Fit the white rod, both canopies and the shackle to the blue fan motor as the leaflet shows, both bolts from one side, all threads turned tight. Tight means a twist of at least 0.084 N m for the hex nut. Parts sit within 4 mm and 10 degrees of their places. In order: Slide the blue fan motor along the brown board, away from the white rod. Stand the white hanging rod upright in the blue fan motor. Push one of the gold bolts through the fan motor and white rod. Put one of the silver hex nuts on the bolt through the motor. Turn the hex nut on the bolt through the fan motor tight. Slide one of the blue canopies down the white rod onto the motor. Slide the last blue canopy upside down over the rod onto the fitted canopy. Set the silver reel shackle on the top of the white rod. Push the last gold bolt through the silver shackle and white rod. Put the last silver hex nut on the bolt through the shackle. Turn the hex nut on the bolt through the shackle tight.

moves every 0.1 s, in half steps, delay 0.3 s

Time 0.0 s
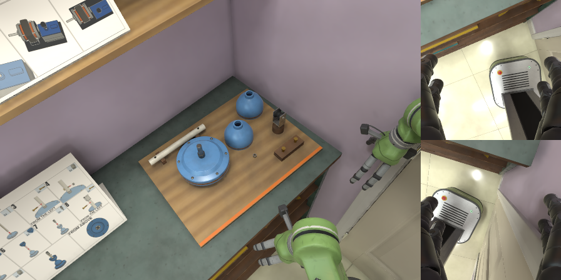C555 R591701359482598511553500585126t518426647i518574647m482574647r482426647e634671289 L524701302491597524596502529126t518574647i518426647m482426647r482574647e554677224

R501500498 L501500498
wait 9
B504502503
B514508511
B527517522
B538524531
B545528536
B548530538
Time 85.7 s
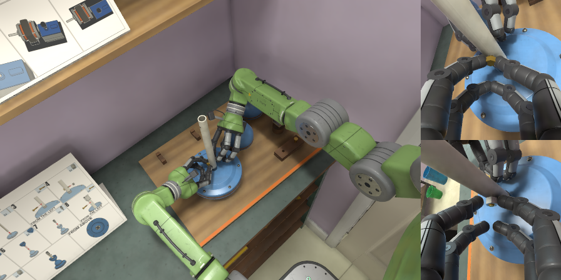C555 R482705374465556425450556565016t518484646i518516646m482510644r482490644e550651362 L468707366550549571554547430006t518510646i518488646m482496645r482505644e493684268

R503498498564500549500m500503501 L505498493447500458500i501542470
R502498499569500555500e540548448 L505498493438500454500i501542470e444444562
R502500499569500555500 L503498495440500456500i501542470
R502502499566502552500i500499500m500499500 L502498496445500459500i501542470
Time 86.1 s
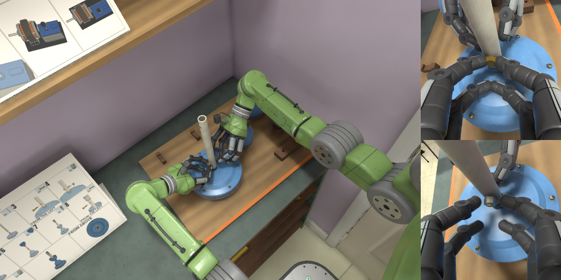C555 R482706375451567444441521578022t518481646i518519647m482518646r482482646e559660351 L469707366560555558560516422006t518510646i518488646m482496645r482505644e487679274

R505502496552500540500t500501500i500496499m500497499r500502500 L503496495456498466500i501542470
R503500498535500528500t500499500i500499500m500500501r500499500 L505496496470500478500i501542470
R502500499518500516500t500504500i500495500m500496500r500504500 L503498498483500488500i501542470e483484521
Li501542470
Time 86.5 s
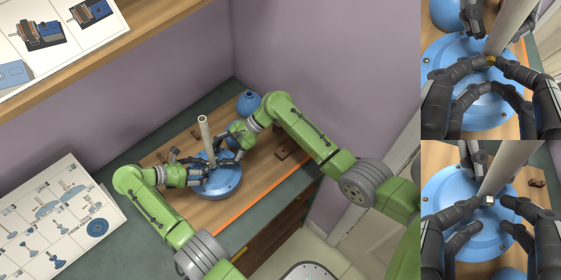C555 R481705376425563478444459572022t518481646i518519647m482519646r482481646e574673331 L470707364578552534556463426006t518510646i518488646m482496645r482505644e476666287

R502500496501500502500i500495500m500495500 Li501542470
Rt500504500i500495500m500495500r500504500 Li501542470
Rt500499500m500495500r500504500 Li501542470
Ri500499500 Li501542470
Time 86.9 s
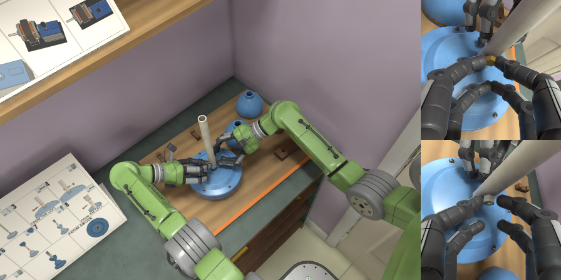C555 R481705376419557485449446566014t518484646i518514647m482515646r482485646e579678325 L470706364582549529553451431006t518510646i518488646m482496645r482505644e471661291

Rt500504499i500494498m500495498r500504499 Li501542470
Rt500511496i500486493m500488494r500511495 Li501542470
Rt500516494i500478489m500481490r500518491
R502498499t500515493i500477488m500483491r500517491
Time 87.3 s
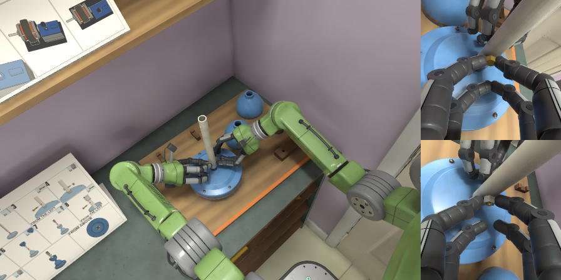C555 R481705376419557485449445566012t518484646i518512647m482510646r482488646e579678324 L470706364582549529553451431006t518510646i518488646m482496645r482505644e471661291

R502498499495500497500t500515493 L503500498504502505500
R502498499487500490500 L503500498510502510500
R503498498475500481500 L503502498521500517500
R503498498463500473500 L502502499533500525500
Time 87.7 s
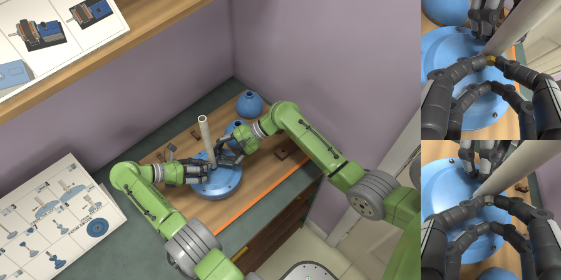C555 R481706376420558485449446567007t518487646i518511646m482504643r482493644e579678325 L470706364582549529554451431006t518510646i518488646m482496645r482505644e471661291

R503498498453500463500 L501500502543500532500
R503498498444498455500 L501500502550500537500
R502496499439498451500 L498500501552500540500
R502498499439500451500 L498498501552502540500
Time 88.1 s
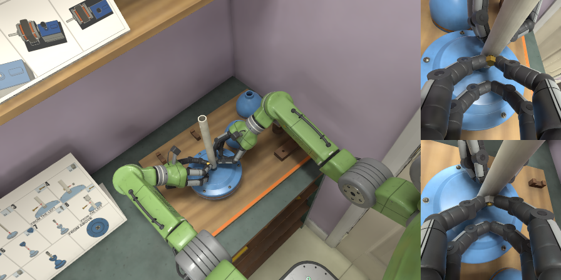C555 R481706375430565471442471576007t518487646i518510646m482504643r482493644e574674331 L470707364574555539559474424006t518510646i518488646m482496645r482505644e476666286

R503498498445500457500 L498498501548502536500
R503496498452500462500 L500498500542500531500
R503496498464500470500 L500498500531500524500
R502496496477500480500 L500498500522500515500
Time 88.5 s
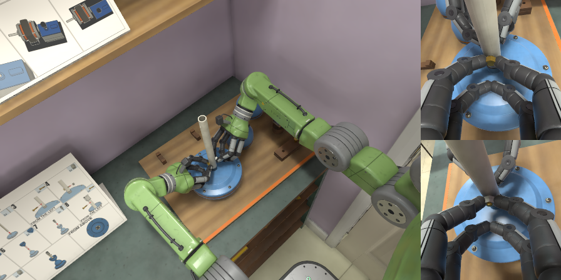C555 R482706374453565440441528576007t518487646i518510646m482504643r482493644e560659349 L469707366558555560559522422006t518510646i518488646m482496645r482505644e486678275

R502498496489500489500 L502498499513500510500
R502498496 L502498499505500503500
hold
hold
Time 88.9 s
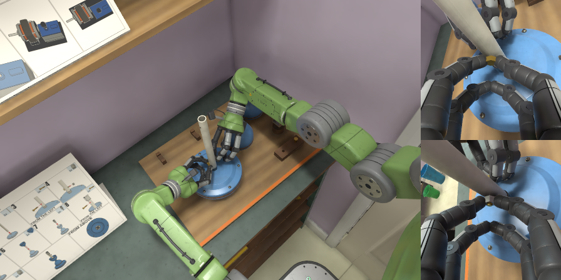C555 R483705374465556425450557565007t518487646i518511646m482504643r482493644e551651361 L468707366549550571554547430006t519511646i518488646m482496645r482505644e492685268

Rt500510496i500485493m500490495r500510495 Li501542470
Rt500502499i500496499m500498499r500503499 Li501542470
Rt500499500i500501500m500501500r500499500 Li501542470
Rt500499500i500501500m500501500r500499500 Li501542470
Rt500498500i500501500m500501500r500498500 Li502542470
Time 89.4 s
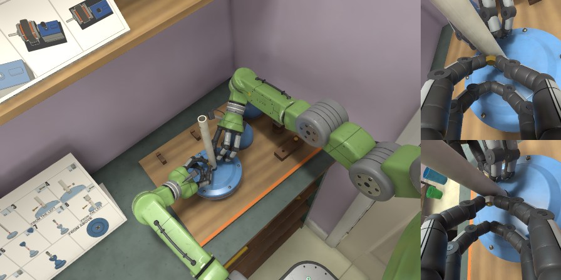C555 R483705374466556425451558565008t518487646i518511646m482504643r482493644e550651362 L468707366549550572553548430006t519511646i518488646m482496645r482505644e493685268

Rt500498500i500502500m500502500r500498500 L502500499i502542470
Li502542470
Rt500500499 Li502542470
R502498499504500505500t500499500i500503500m500504500r500496500e505514493 L502500499496500498500i502542470
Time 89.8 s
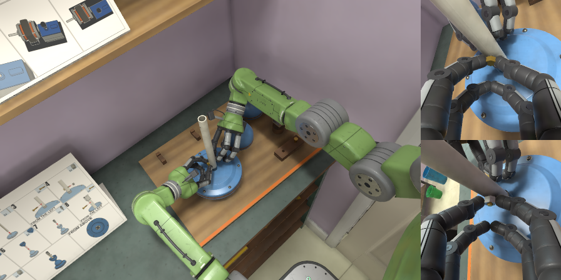C555 R483705374466556425450557565012t518485646i518513647m482506644r482491644e550651362 L468707366549549572553548430006t518510646i518488646m482496645r482505644e493685268

R502500499518500516500t500498500i500504499m500508501r500494501e523544471 L503500498484500487500i502542470
R503502498535500528500t501497501i500504500m500509502r500493502 L503498498470500475500i502542470
R502500496552500540500m500508502r500494502 L505498496456500466500i502542470
R500500497565500550500 L503498495445500459500i502542470
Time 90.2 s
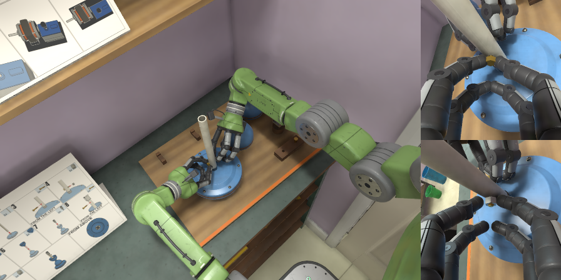C555 R482705374465557425449556566015t518484646i518515647m482508644r482489644e551652361 L468707366550550571554547430006t518510646i518488646m482496645r482505644e492685268

R502498499573500557500m500503501 L503498495438500454500i502542470
R502498499574500559500t500502500i500498500m500500501r500501500 L503498495436500451500i502542470
R502498499562500550500t500504499i500495499m500496499r500505499 L503496495445500459500i502542470
R502500499546500535500t500501500i500499500m500499500r500501500 L503496498461500473500i502542470
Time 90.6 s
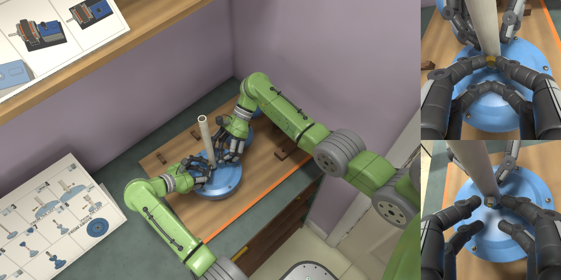C555 R482706374447568449440512579022t519481647i518519647m482518646r482482646e563668346 L469707365563556555561509421006t518510646i518488646m482496645r482505644e484677277

R500500500525500521500t500504500i500496500m500496500r500504500 L503498498479500486500i502542470
R502500499i500496501m500497501r500503501 L502500496492500496500i502542470
R502498499501500502500t500504500i500496500m500496500r500504500 Li502542470
Rt500499500i500495500m500495500r500505500 L503500498i502542470
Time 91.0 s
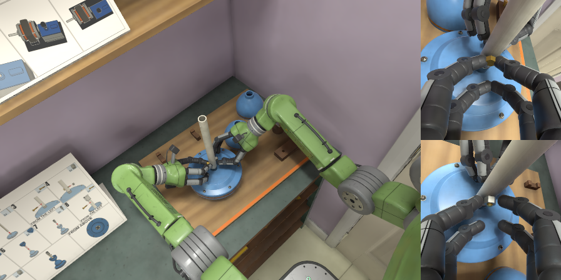C555 R481705375425562478444459572017t519484646i518516646m482517646r482484646e576682328 L470707364578552534556463426006t518510646i518488646m482496645r482505644e474663289

Rt500504499i500494498m500495498r500505498 Li502542470
R502500499t500511496i500486494m500487494r500513494 Li502542470
Rt500517492i500480489m500481490r500519490 Li502542470
R502498499499500498500i500479489 Li501542470
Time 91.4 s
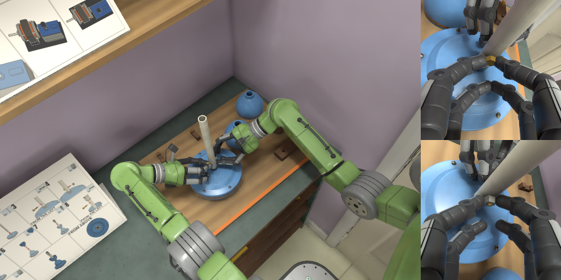C555 R481705376421559483447450569011t519485647i518513647m482513646r482488646e577683327 L470707364580551531555457429006t518510646i518488646m482496645r482505644e473662290

R502498499489500493500t500516492i500478489m500485492r500515492e487504516 L503500498507500505500i501542470e497498502
R502498499480500485500t500516493 L503500498517500512500i501542470
R503498498463500473500 L502500499531500524500i501542470
R503498498449500461500m500485493 L500500500543500535500i501542470
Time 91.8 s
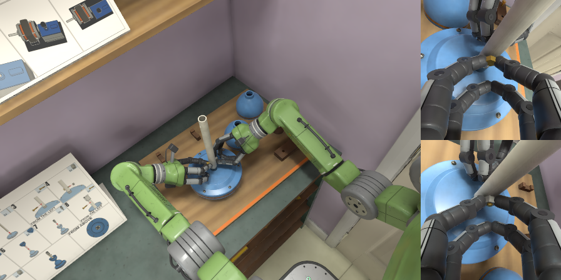C555 R481706376422560482447451569007t519488646i518511646m482506643r482495643e577683327 L470707364580551531555457429006t518510646i518488646m482496645r482505644e473662290

R502498499439500451500 L498498501552500540500i501542470
R502498499434500448500 L498498501557500544500i501542470
R503498498435500450500 L498496504556500542500i501542470
R503498498440500453500 L498500501551500539500i501542470
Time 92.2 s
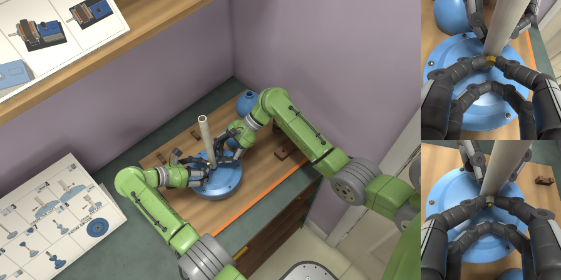C555 R482706375434567465440481578007t519488646i518511646m482506643r482495643e570677336 L470707365571556543560483422006t518510646i518488646m482496645r482505644e479668283

R503498498455500462500 L500498500539502530500i501542470
R502496496470500475500 L500498500526502520500i501542470
R502496496486500488500 L502498499515500509500i501542470
Rt500512494i500482491m500488494r500512494 Li501542470
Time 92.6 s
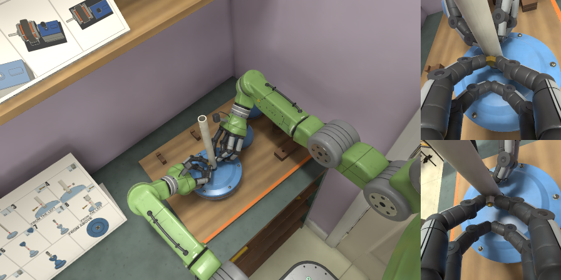C555 R482706374459561433444541572007t519488646i518511646m482505644r482495643e556659355 L468707366553553565557534425006t518510646i518488646m482496645r482505644e490680271

Rt500505498i500493497m500495498r500505498 Li502542470
Rt500499500i500499500m500501500r500499500 Li502542470
Rt500499500i500501500m500501500r500499500 Li502542470
R503500498t500498500i500501500m500502500r500499500 Li502542470
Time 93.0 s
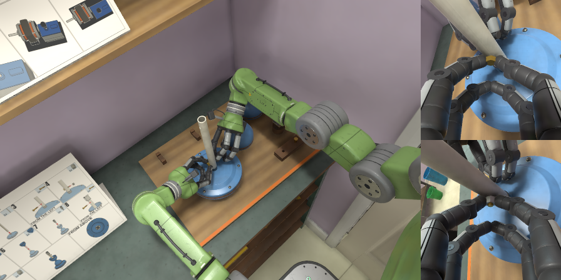C555 R482705374465556424450557565008t519488646i518512646m482505644r482495643e551653361 L468707366549550572553548430006t519511646i518488646m482496645r482505644e493683268

Rt500498500i500502500m500502500r500498500 Li502542470
Rt500497500i500502500m500502500r500498500 Li502542470
Rt500499500m500502500 Li502542470
Li502542470
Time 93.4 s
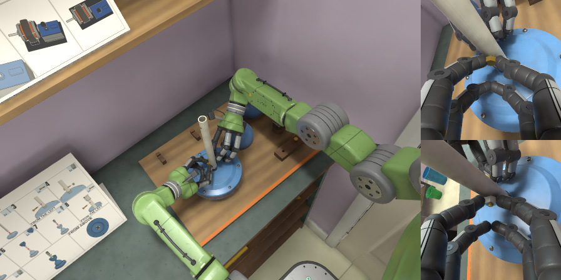C555 R483705374465556425450557565012t519486646i518514647m482508644r482493644e551653361 L468707366549549572553548430006t518510646i518488646m482496645r482505644e493683268

Rt500499500i500501500m500504501r500496501 Li502542470
Ri500502500m500506502r500493502 Li502542470
R500498497509500505500t500497500i500503500m500508502r500492502 L502500499493500495500i502542469
R502500499522500515500i500503500r500493502 L502500499482500486500i502542469
R502500499539500530500t500498500m500504501e517520479 L503498498467500475500i502542470e468486533
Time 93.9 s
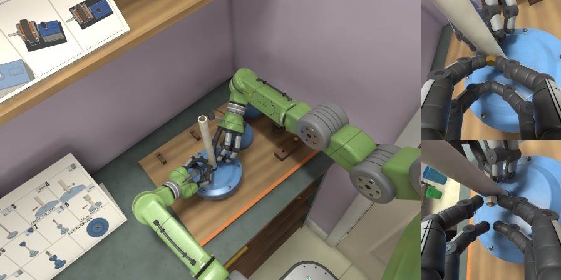C555 R483705374465556425450557565016t519484646i518516647m482510644r482490644e551653361 L468707366549549572553548430006t518510646i518488646m482496645r482505644e493683268

R502500499553500542500 L505498496454500465500i502542470
R502500496565500550500m500502500 L503498495444500458500i502542470
R502498496569500555500m500501500 L505498493440500453500i502542470
R502498499569500555500 L503496495441500455500i502542470
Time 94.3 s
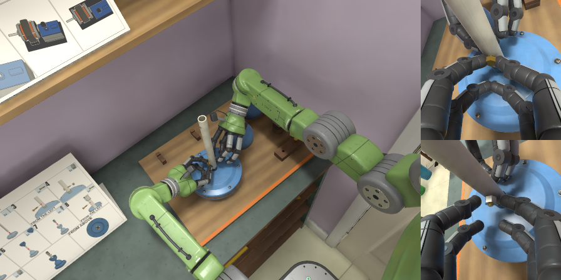C555 R482706374459563434444539573022t519481646i518519647m482518646r482482647e555656355 L469707366555553565558532425006t518510646i518488646m482496645r482505644e489681272

R502500499562500550500t500502500i500498500m500498500r500502500 L502496496446500461500i502542470
R502500499547500537500t500504499i500494498m500495499r500506498 L502498496458500469500i502542470
R502502499530500525500t500501500i500498500m500499500r500502500e519518475 L505498496472500481500i502542470e474472531
R502502499516500513500t500504500i500496500m500496500r500505500 L505500496485500491500i502542470
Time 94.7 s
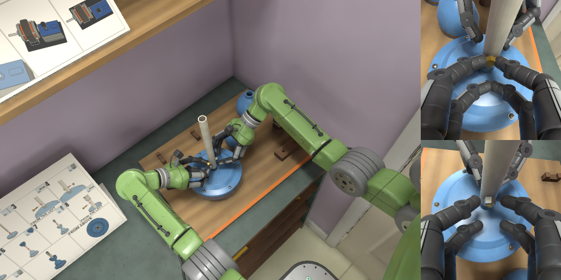C555 R481706375432567469441476577023t519481647i518519647m482519646r482481647e571672334 L470707365574554541559478422006t518510646i518488646m482496645r482505644e478668284

Ri500497501e502554496 Li502542470
R502500496501500502500t500502500i500496500m500496500r500504500 Li502542470
Rt500498500i500495500m500496500r500504500 Li502542470
Rt500502499i500498499m500499499r500502499 L503500498i502542470
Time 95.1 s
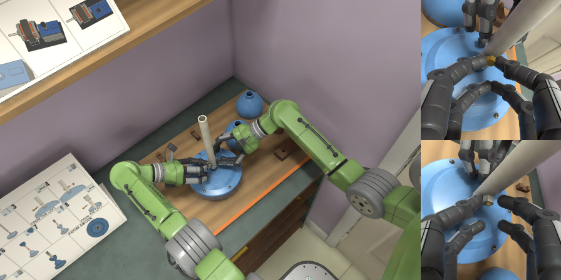C555 R481705376420558485449446567017t519483646i518516646m482516646r482485646e579677325 L470706364582549529553452431006t518511646i518488646m482496645r482505644e471661291

Rt500508497i500491496m500492496r500509496 Li502542470
Rt500514495i500483492m500484493r500516492 Li502542470
Rt500516493i500478489m500481491r500519490 Li502542470
R502498499493500495500 L503500498505500503500i502542470
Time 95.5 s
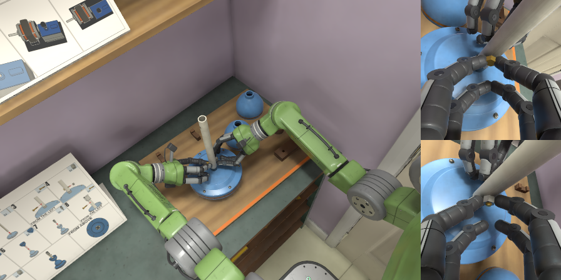C555 R481705376419557485449445566012t519484646i518512647m482512646r482489646e579678324 L470706364582549529553451431006t518510646i518488646m482496645r482505644e471660291

R502498499484500490500 L503502498513500510500i502542470
R503498498474500480500 L503502498523500520500i502542470
R503498498461500470500 L502500499533500525500i502542470
R503498498449500461500 L500500500543500532500i502542470
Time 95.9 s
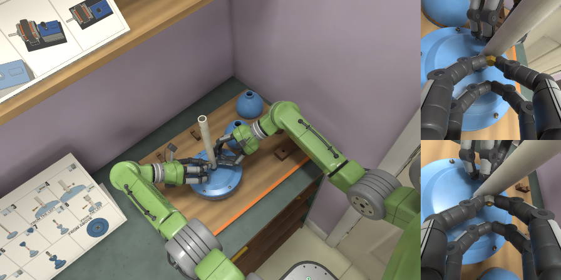C555 R481706376420558484448448568007t519487646i518510646m482506643r482495643e579677325 L470706364582549530554453430006t518510646i518488646m482496645r482505644e472661291

R502498499441500455500 L498500501551500539500i502542470
R502496499439498451500 L498498501552500540500i501542470
R503496498440498453500 L498496501552502540500i501542470
R503498498445500457500 L498496501548502536500i501542470
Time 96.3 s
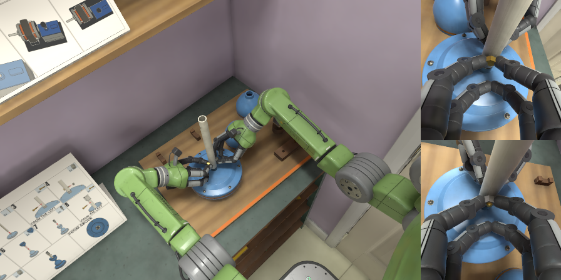C555 R481706375433566466441480578007t518487646i518510646m482506643r482495643e571670335 L470707365572555542560481422006t518510646i518488646m482496645r482505644e479670283

R503496498455500462500 L500500500541500529500i502542470
R503494498468500472500 L500498500530500522500i502542470
R502496496479500483500 L500498500520500515500i502542470
R502498496489500493500 L500500500511500507500i502542470
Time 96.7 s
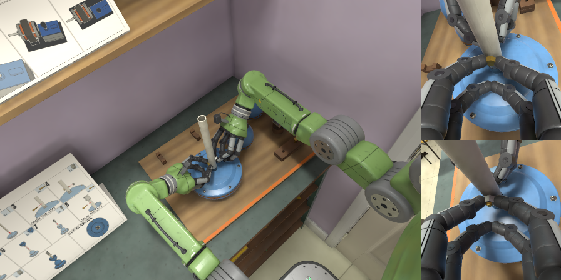C555 R482706374457563435443536574007t519487646i518510646m482506643r482495643e556654354 L469707366556554563558529424006t518510646i518488646m482496645r482505644e489681272

R502498496498500497500t500511495i500483492m500488494r500512494 L502500499i502542470
Rt500504498i500493497m500495498r500505498 Li502542470
Rt500499500i500501500m500501500r500499500 Li502542469
Ri500501500m500501500r500499500 Li502542469
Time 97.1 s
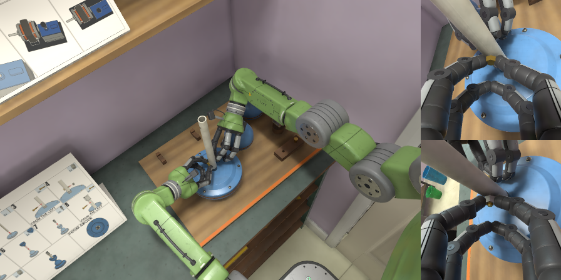C555 R483705374465556424450557565008t518488646i518511646m482506643r482495643e550651362 L468707366549549571553548430007t519511646i518488646m482496645r482505644e493685268

Rt500498500i500501500m500502500r500498500 Li502542469
Rt500498500i500501500m500502500r500498500 Li502542470
Rt500498500 Li502542470
Rt500500499 Li502542469
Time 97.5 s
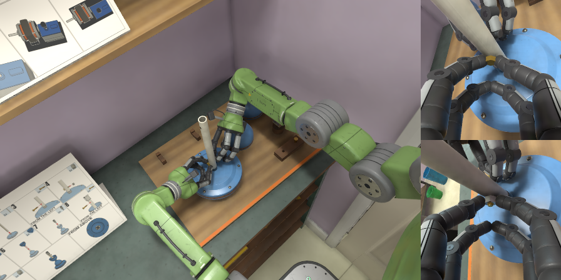C555 R483705374466556424450558565011t518486646i518513646m482508644r482494644e550651361 L468707366550549572553548430006t519511646i518488646m482496645r482505644e493685268

R502500499501500502500t500499500i500501500m500501500r500499500 Li502542469
R502500499509500508500i500502500m500502500r500498500 L502498499493500495500i502542469
R502500499521500517500t500498501i500504500m500505501r500494501 L502500499482500486500i502542469
R503500498539500530500t500498501m500507502r500492502e515522480 L503500498467500475500i502542470e469478532
